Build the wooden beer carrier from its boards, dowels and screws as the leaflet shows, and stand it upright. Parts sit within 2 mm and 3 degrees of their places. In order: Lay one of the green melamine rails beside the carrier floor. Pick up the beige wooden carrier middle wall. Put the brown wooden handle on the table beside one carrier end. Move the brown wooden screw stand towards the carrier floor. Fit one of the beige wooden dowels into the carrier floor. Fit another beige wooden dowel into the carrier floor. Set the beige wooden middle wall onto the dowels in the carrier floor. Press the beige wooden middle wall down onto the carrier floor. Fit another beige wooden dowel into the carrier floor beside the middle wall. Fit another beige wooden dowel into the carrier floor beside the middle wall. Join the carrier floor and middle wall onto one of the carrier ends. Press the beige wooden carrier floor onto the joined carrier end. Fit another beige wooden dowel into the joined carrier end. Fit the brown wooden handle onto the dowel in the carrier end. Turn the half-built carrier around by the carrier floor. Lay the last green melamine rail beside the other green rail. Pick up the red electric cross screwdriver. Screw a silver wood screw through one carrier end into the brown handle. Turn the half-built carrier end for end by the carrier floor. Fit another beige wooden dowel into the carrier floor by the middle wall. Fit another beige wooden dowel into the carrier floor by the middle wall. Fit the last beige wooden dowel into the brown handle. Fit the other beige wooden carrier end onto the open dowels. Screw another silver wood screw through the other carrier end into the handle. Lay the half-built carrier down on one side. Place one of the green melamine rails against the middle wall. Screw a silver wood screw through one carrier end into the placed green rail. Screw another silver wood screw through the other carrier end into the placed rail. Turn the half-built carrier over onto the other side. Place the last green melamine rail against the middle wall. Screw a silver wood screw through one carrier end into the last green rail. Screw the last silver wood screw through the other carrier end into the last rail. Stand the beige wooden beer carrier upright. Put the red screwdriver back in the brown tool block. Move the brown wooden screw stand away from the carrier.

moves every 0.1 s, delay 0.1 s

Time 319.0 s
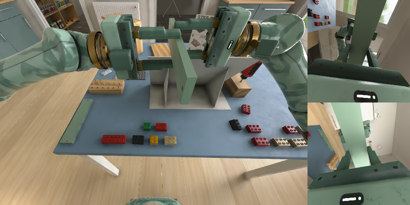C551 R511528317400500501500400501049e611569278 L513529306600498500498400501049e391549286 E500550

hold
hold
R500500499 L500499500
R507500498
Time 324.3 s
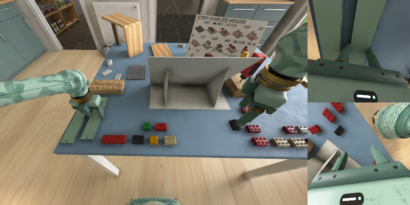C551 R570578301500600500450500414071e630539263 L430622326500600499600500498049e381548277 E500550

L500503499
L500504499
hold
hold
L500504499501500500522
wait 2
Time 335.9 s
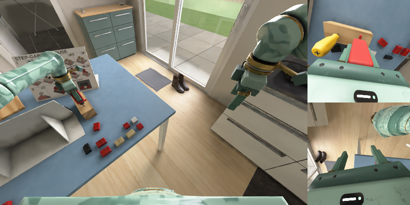C551 R570579316500600500450500414071e627537272 L394623358499600499567500426042e390556287 E500550

L500499499500500500490
hold
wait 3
L501488499
L501476499
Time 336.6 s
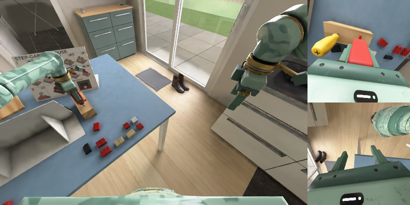C551 R570579316500600500450500414071e627537272 L393623358499600499567500426042e390555287 E500550

L500467499
L500464499e495481499
L500464499
L502465498500501500500
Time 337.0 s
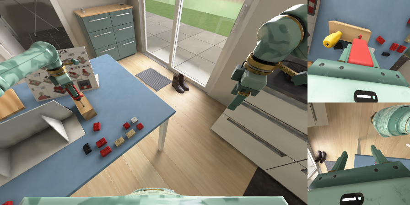C551 R570579316500600500450500414071e627537272 L394612358499600499567500426042e388550286 E500550

L510469489500506500500
L520474478500511500500
L528482468499515500500
L532489464499517499500
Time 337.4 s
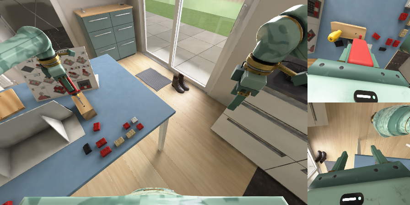C551 R570579316500600500450500414071e627537272 L398599353499600500561500421042e383545283 E500550

L534494463499518499500
L535495462499519500500
L535494462499519500500
L535494462499519500500
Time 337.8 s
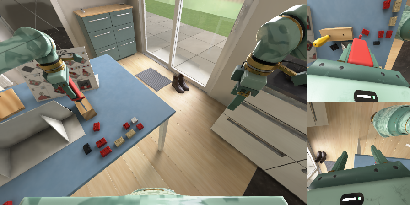C551 R570579316500600500450500414071e627537272 L413596336498600500536500407042e376544274 E500550

L535494462499518499500
L533495464499517499500
L527495471499514500500
L520496478499511500500
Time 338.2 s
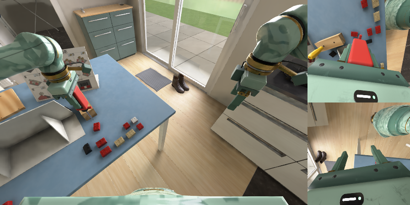C551 R570579316500600500450500414071e627537272 L427594322499600500511500401042e375543273 E500550

L512498487
hold
L501499499500501500500
hold
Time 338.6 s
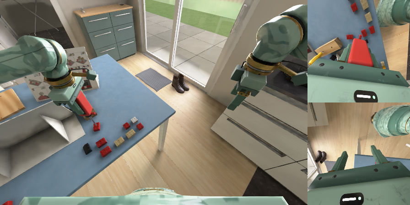C551 R570579316500600500450500414071e626537272 L431593317499600499504499400042e375543273 E500550

L500499500500500500500
B499501500
B498503502
L500498499 B496506503
